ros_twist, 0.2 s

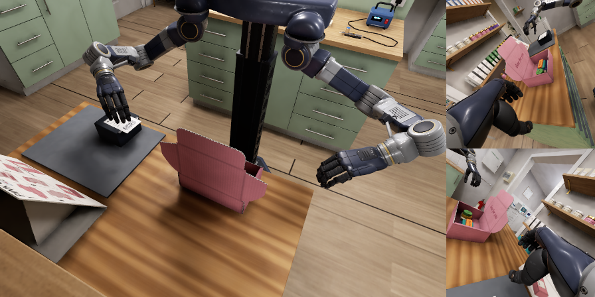R 507 -220 1041, 31 43 -85, 50 69 53, 59, tips 15 10 124, 21 83 126, 4 84 126, -13 83 122, -28 86 109. L 426 433 1022, 12 -23 -96, -46 85 -26, 58, tips 15 -10 125, 21 -83 125, 4 -84 125, -13 -84 121, -28 -86 109. Base. Camera 969 333 1609, -62 -27 -73, -44 90 4

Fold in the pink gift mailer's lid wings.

right_twist: {linear: {x: 0.000, y: 0.005, z: 0.001}, angular: {x: 0.00, y: 0.00, z: 0.00}}
right_gripper: {position: 0.059}
right_thumb: {thumb_x: 0.000, thumb_y: 0.000, thumb_z: 0.000}
right_index: {index_x: 0.000, index_y: 0.000, index_z: 0.000}
right_middle: {middle_x: 0.000, middle_y: 0.000, middle_z: 0.000}
right_ring: {ring_x: 0.000, ring_y: 0.000, ring_z: 0.000}
right_little: {little_x: 0.000, little_y: 0.000, little_z: 0.000}
left_twist: {linear: {x: 0.000, y: 0.005, z: -0.002}, angular: {x: -0.01, y: 0.00, z: 0.00}}
left_gripper: {position: 0.058}
left_thumb: {thumb_x: 0.000, thumb_y: 0.000, thumb_z: 0.000}
left_index: {index_x: 0.000, index_y: 0.000, index_z: 0.000}
left_middle: {middle_x: 0.000, middle_y: 0.000, middle_z: 0.000}
left_ring: {ring_x: 0.000, ring_y: 0.000, ring_z: 0.000}
left_little: {little_x: 0.000, little_y: 0.000, little_z: 0.000}
cmd_vel: {linear: {x: -0.009, y: 0.259}, angular: {z: -0.02}}
